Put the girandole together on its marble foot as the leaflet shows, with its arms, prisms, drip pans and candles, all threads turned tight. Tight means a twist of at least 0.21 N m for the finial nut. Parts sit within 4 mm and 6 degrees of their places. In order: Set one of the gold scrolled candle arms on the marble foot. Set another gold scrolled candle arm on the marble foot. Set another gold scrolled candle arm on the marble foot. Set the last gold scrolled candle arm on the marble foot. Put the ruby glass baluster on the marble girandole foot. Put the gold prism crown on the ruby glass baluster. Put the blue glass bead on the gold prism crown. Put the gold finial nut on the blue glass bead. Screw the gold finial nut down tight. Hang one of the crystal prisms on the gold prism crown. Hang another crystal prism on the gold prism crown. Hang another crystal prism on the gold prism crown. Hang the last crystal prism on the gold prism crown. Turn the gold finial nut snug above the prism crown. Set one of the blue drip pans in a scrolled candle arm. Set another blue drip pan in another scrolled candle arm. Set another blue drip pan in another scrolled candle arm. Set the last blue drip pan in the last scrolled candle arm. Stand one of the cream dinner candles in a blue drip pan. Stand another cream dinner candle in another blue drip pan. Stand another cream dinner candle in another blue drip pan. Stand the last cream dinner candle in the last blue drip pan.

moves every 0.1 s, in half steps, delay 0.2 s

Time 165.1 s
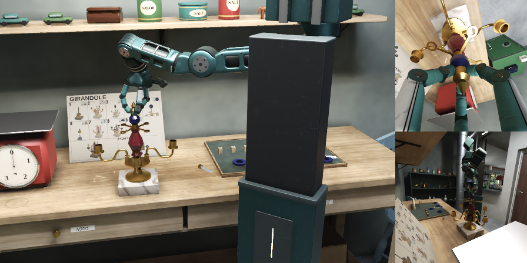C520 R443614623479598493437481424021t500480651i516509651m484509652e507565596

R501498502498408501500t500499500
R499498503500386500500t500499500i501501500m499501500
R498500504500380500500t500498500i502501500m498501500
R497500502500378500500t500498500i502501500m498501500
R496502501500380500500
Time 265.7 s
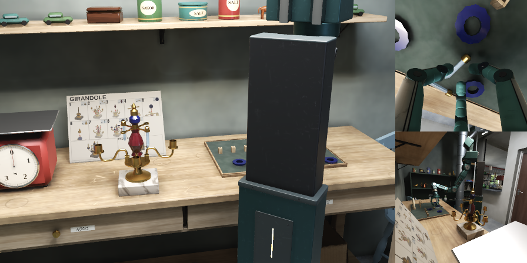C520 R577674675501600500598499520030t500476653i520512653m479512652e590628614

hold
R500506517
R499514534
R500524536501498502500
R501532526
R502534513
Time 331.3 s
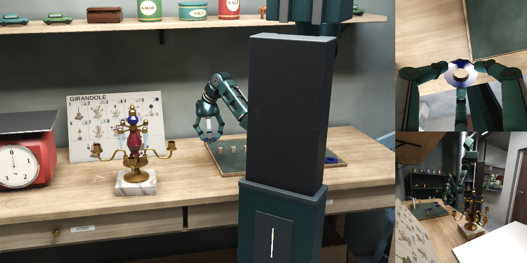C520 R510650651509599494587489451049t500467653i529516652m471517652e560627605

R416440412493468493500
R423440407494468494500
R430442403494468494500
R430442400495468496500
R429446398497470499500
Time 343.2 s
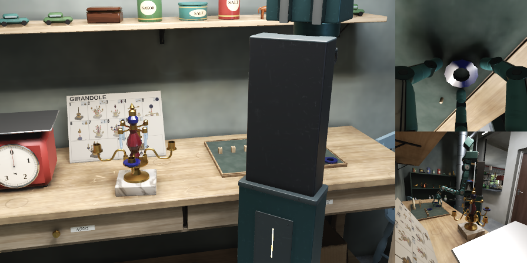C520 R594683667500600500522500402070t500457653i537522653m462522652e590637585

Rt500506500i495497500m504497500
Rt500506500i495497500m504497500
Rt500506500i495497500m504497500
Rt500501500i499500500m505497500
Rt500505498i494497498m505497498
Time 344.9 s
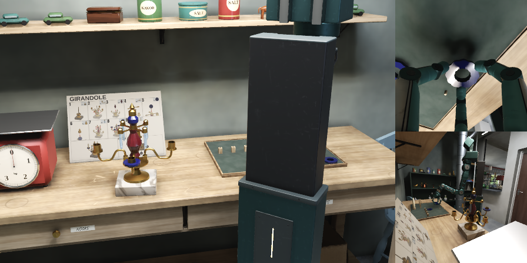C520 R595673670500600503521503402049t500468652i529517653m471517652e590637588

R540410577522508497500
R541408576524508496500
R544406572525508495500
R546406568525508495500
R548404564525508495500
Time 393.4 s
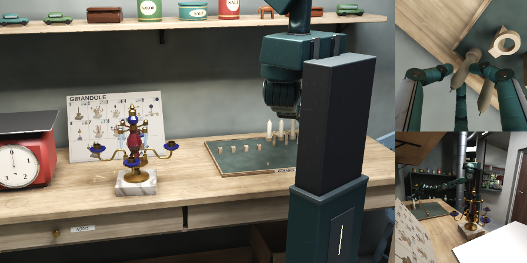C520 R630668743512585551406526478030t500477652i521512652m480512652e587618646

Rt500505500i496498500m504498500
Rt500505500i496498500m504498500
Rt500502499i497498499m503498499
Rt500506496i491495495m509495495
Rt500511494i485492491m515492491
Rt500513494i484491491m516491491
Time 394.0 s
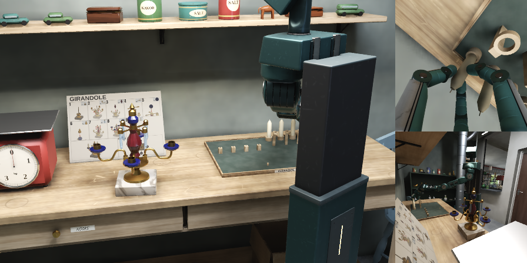C520 R629668743512585551406526478020t500483653i517510653m484509653e587618646

hold
hold
R498480501
R499458503502498499500
R493436507504496499500
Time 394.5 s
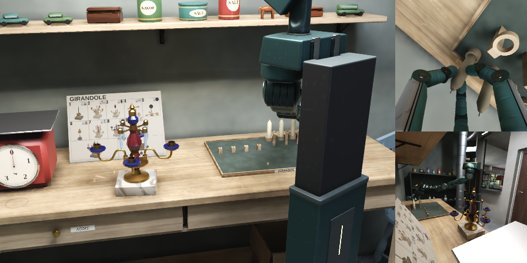C520 R629668743512585551406526478018t500484652i516509652m485509652e587618646

R485422513507494500500
R460410522513490501500
R435404532517484503500t500512494i487492493
R409418530517478508500
R392434522513476513500
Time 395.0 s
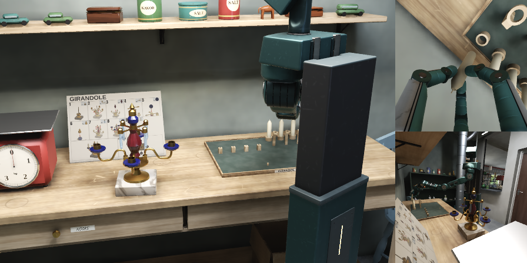C520 R626651746509582556407528475016t500484652i514508651m485509652e586619646

R380450511510472515500
R376458506508470516500
R374468498506470516500
R373470491505468514500
R373470484505466514500
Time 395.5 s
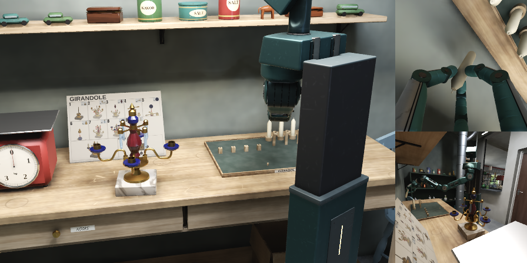C520 R596634751487575565412522457016t500484652i514508651m485509652e578622647

R375472476503466512500
R375474468503466512500i488492493m515490491
R376474463502464511500m515490491
R379476456502462511500m515490491
R384474450504462509500m515490491
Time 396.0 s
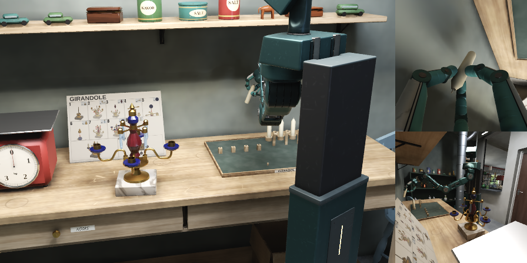C520 R562626746460570560427515434016t500484652i514508651m485509652e569626646

R387474443503460508500m514490491
R389474435503458508500m514490491
R393474427504458507500m514490491
R397476422505458504500m514490491
R402478416507458503500m514490492
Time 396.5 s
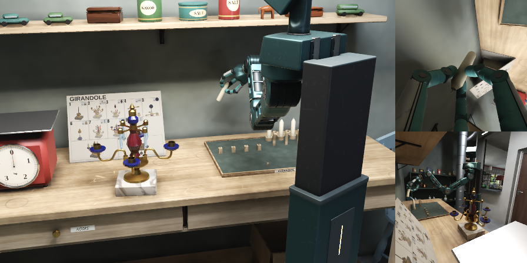C520 R530619732437564543453512413016t500484652i514508651m485509652e561629643

R406478411507456503500m514489492
R414480404508454502500m514489492
R419482398508454502500m514489491
R426484393510454501500m514489491
R432484389512454499500m514489491
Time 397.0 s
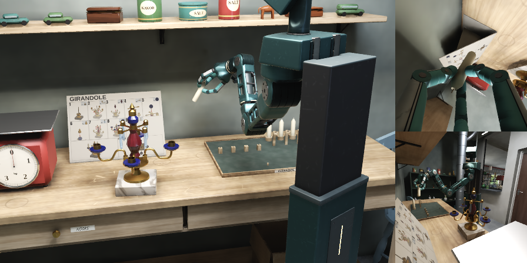C520 R502613706422561517494519402016t500484652i514508651m485509652e552634639

R441488383513452498500m514489491
R448492380513450498500m514489491
R456496378515450497500m514489492
R464500375518450498500m514489492
R473504371519448497500m514489492
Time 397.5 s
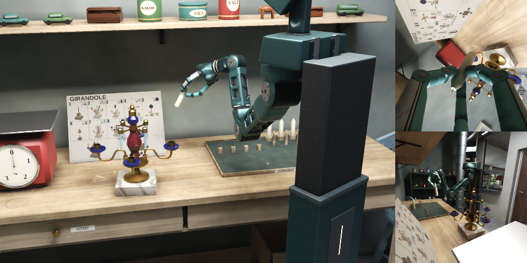C520 R486610678421561493531529409016t500484652i514508651m485509652e547637635

R482510370521448495500i488492493m514489491
R490518371522446497500i488492493m514488491
R497528377523448499500i488492493m514488491
R503538397521454498500i488492493m513488491
R506546419516464499500i488492493m513488491
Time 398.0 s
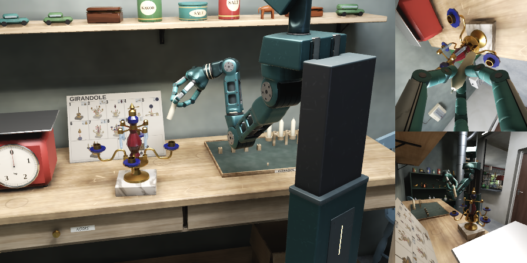C520 R480612643433568471568542440016t500484652i514508651m485509652e541642628

R505546453510478501500m513488492
R502540484m513488492
R502524499500498500500t499511495i491494495m511489493
Rt500509496i494496497m509491495
Ri494495497m509491495
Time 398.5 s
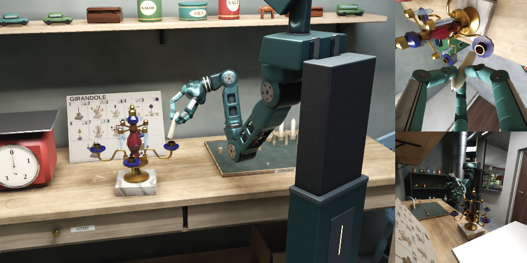C520 R481624625442573463581548466016t500484652i514508651m485509652e541651617

Ri493495497m509491495
Ri493495497m509490494
R498500501505500497500i493495496m509490494
R498500504510502493500i493495496m509490494
R497500502513502491500i493495496m509490494
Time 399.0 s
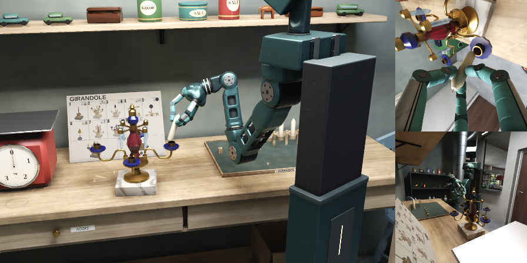C520 R481624625442573463581548466017t500484652i515508652m485509652e541651617

R497500499513502491500i494495496m509490494
Rm509490494
R500498500503500498500i494495497m509490494
Ri494495497m509490494
Ri494495497m509490494
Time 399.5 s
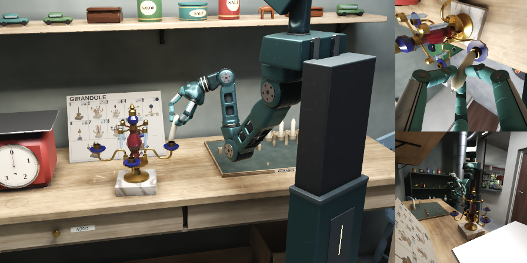C520 R481625626446579471584545470017t500484652i515509651m485509652e538649618

R500502500i494495497m509490494
R500506500498500501500t499510495i494495497m509490494
R500510500i494495497m509490494
R500510500498500501500i494495497m509490494
R500508500i494495497m509490494
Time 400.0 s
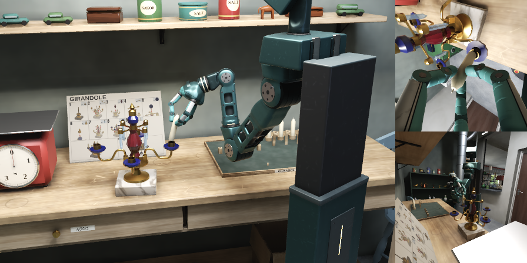C520 R481625626446579471584545470017t500484652i515509652m485509652e538649618

R502504499499500496500i494495497m509490494
R503502501500500493500i494495497m509490494
R497502499501500490500i494495497m509490494
R492504498500500486500i494495497m509490494
R489504498502500484500i494495497m509490494
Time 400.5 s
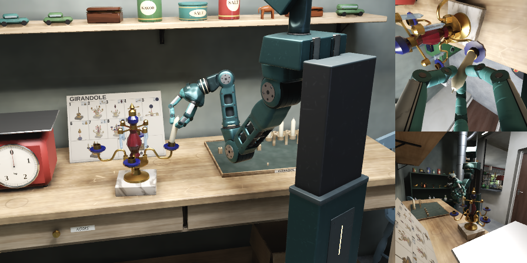C520 R481627626449581470585543469017t500484652i515509652m485509652e537649618

R488504501503500486500i494495497m509490494
R490506499502500489500i494495497m509490494
R492506498i494495497m509490494
R493508500501500497500i494495497m509490494
R496510501i494495497m509490494
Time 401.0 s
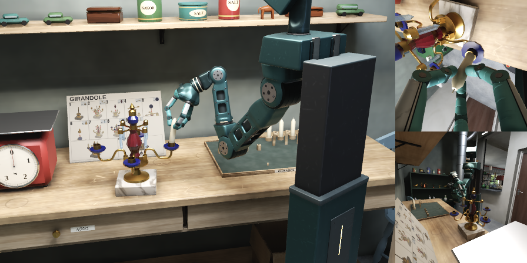C520 R479628626458586471589533470017t500484652i515509652m485509652e532646618

R497512499i494496497m509490494
R497512499499500503500t499510495i494496497m509490494
R497510499t499510495i494496497m509490494
R497508499500500500500t499510495i494496497m509490494
R496504501499500496500t499510495i494496497m509490494
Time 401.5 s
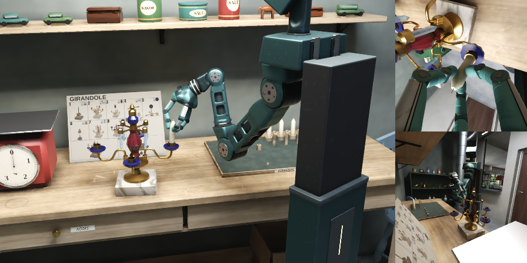C520 R478631626459586471590532470017t500484652i515509652m485509652e532648617

R494502499500500493500t499510495i494496497m509490494
Rt499511494i493495496m510489493
Rt499510495i495496498m509490494
Rt499511495i493495497m510489494
Rt499512494i491494496m512488492
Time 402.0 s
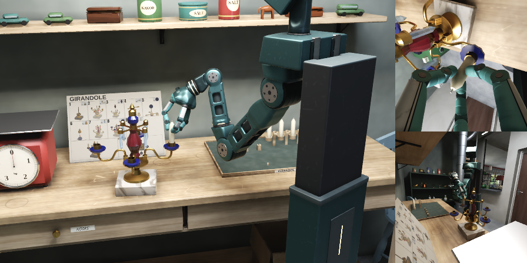C520 R477632625462588471591530470017t500484652i515508651m485509651e531647616

Rt500509496i493495497m509491495
Rt500503499i498499499m503497499
Rt500499500i501500500m499500500
Rt500499500i502501500m499501500
Rt500498499i502501500m499501499
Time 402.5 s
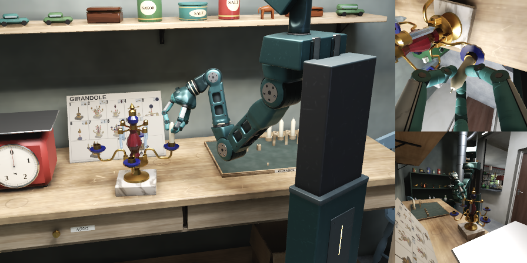C520 R477632625462588471591530470017t500483652i515508651m485509652e531647616

Rt500498499i503502500m498501499
Rt500497500i503502500m497502500
Ri502501500m498501500
R501494502t500498501i502501501m498501501
R505474504t500498501
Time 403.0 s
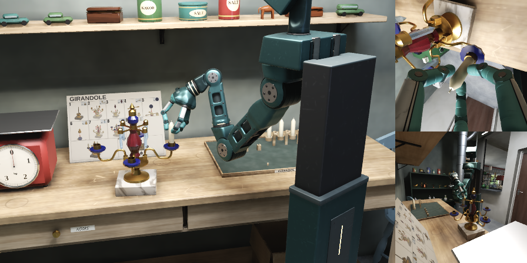C520 R477632625462588471591530470026t500479652i518511651m481511651e531647616

R508452509t500497500i502501501m498501501
R509436513500502500500
R508428526497508499500
R505434562489526502500i501501500
R503448597483544504500
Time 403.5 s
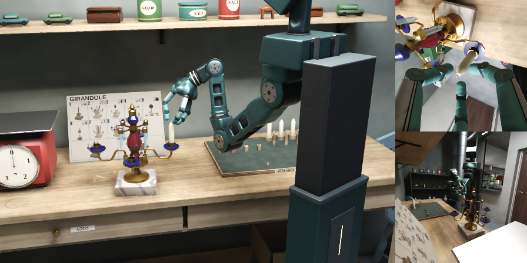C520 R478619629461587471590530467031t500475652i520512652m479512652e527638625

R503466619479554505500
R509482624481558503500
R518496627483560504500
R528504628487558502500
R538510628488556501500
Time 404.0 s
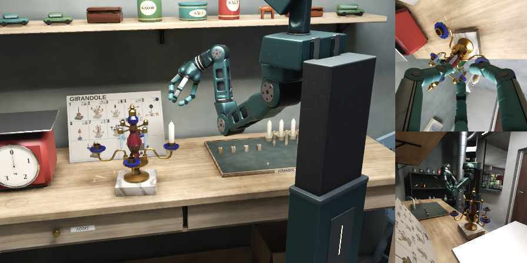C520 R480611655447582477568524430032t500475652i521512652m479512652e532630635

R548514625490556499500
R557518621492554498500
R566522615494552499500
R573524608495550496500
R580526601495550496500
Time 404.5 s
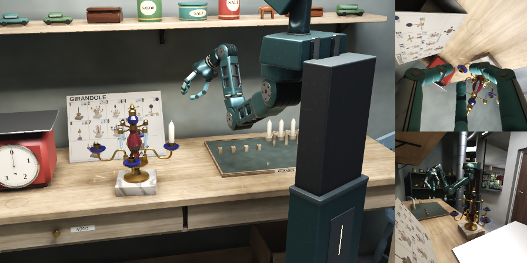C520 R492614688440580496526515404032t500475652i521512652m479512652e541627641

R588528595497548495500
R595532590497546492500
R599532583498546489500
R602532576498544489500
R609532569499542488500
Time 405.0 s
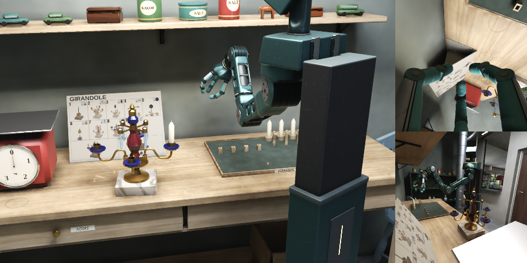C520 R515621714447583517484510402032t500475652i521512652m479512652e550625645

R613532561501540487500
R616532554500540486500
R619530548498540487500
R621530539499538484500
R623530533499536484500
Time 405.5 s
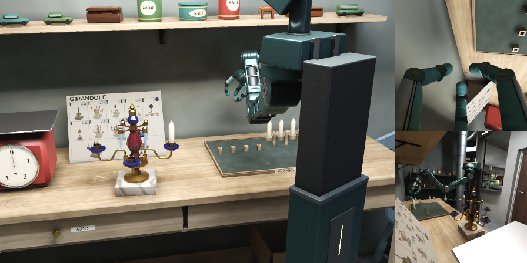C520 R545629731465588532450512414032t500475652i521512652m479512652e559623647

R624530527499534481500
R624530520499532481500
R624532513498532479500
R625532507497530481500
R624536501497528481500
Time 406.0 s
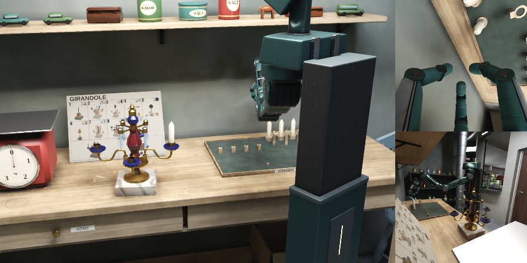C520 R579638739490592538428520433032t500475652i521512652m479512652e568621648

R619540497497526481500
R601548497497522481500
R578550498499516484500
R546548500499508491500
R518540502
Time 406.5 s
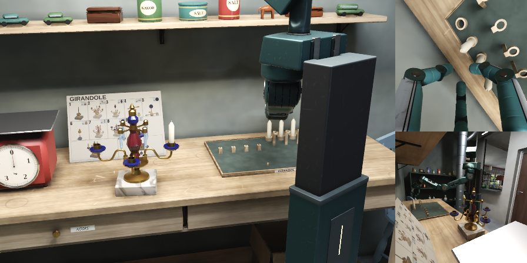C520 R610649739514593534419530450032t500475652i521512652m479512652e577620648

R504524502
hold
hold
hold
R499518503502502499500
